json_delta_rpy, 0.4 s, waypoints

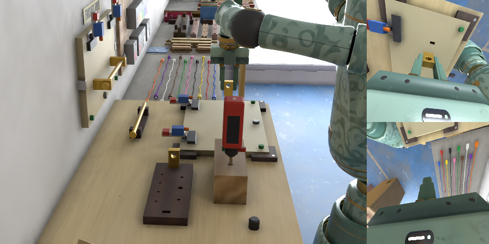R 441 -344 277, 0 1 -100, 100 9 0, 0. L 448 -116 102, -1 0 -100, -100 -8 0, 25. Base. Camera 368 1368 593, 13 -91 -38, -99 -15 0

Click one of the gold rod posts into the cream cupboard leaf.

{"right": {"position": {"x": -0.4, "y": 0.7, "z": 0.7}, "rotation": {"roll": -0.4, "pitch": 0.4, "yaw": 0.0}}, "left": {"position": {"x": -9.1, "y": -23.0, "z": -12.7}, "rotation": {"roll": -0.2, "pitch": -0.2, "yaw": -0.1}, "grip": 0.16}, "base": {"forward": -0.1, "left": 0.2, "turn_left": 0.0}}
